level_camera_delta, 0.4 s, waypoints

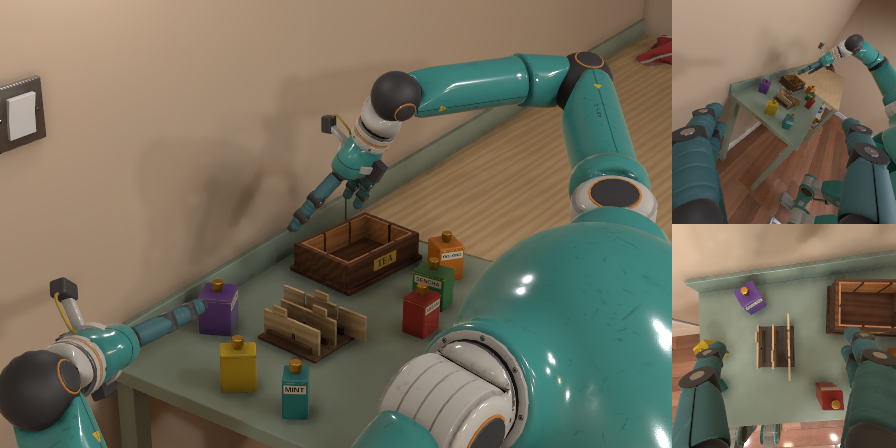R -8 703 1577, -41 87 27, 60 4 80, 126, tips 0 -75 146, 12 74 147, -12 74 147. L -214 617 1061, 19 27 94, 92 -38 -8, 126, tips 0 75 145, 12 -74 147, -12 -74 147. Base. Camera 918, 0 42 91, 100 -1 0

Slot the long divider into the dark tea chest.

R503499507500504501500t500500500 L500500500
